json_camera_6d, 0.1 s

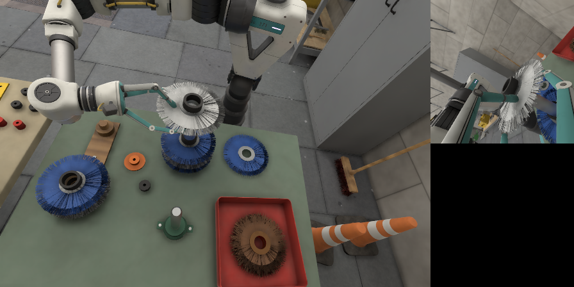R -91 -124 585, 94 -9 32, -23 52 82, 127, tips 0 34 177, 73 50 199, -72 49 199. Base. Camera 782, 17 -52 -84
{"arm": {"position": [-0.091, -0.124, 0.585], "rotation": [0.237, 0.850, -0.471, -0.231, 0.520, 0.822], "gripper": 0.127, "thumb": [0.000, 0.034, 0.177], "index": [0.073, 0.050, 0.199], "middle": [-0.072, 0.049, 0.199]}, "base": [0.000, 0.000, 0.000]}

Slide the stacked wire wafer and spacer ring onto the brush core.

{"arm": {"position": [-0.092, -0.116, 0.601], "rotation": [0.241, 0.849, -0.470, -0.230, 0.521, 0.822], "gripper": 0.127, "thumb": [0.000, 0.049, 0.163], "index": [0.072, 0.038, 0.201], "middle": [-0.069, 0.036, 0.202]}, "base": [0.000, 0.000, 0.000]}
